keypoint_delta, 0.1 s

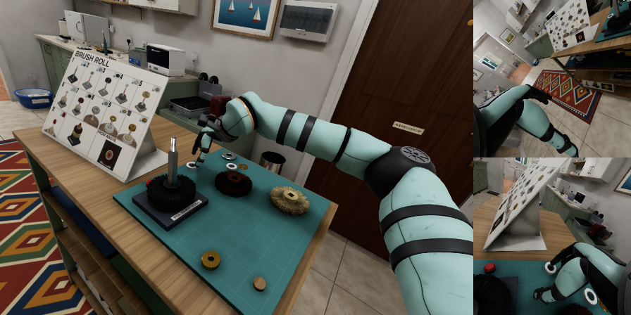R -60 289 500, -36 93 -13, -31 1 95, 33, tips 12 7 104, 12 71 105, 5 36 62. L -367 140 -109, 0 100 0, 53 0 -85, 81, tips 13 10 103, 18 -89 104, 3 -90 105. Base. Head -33 14. Camera 1240, 8 48 87, 99 -17 0

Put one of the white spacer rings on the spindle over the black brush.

R498520544499500503501499503t500500500i500501500m500500500 L499500500501500501501500501 B500500500
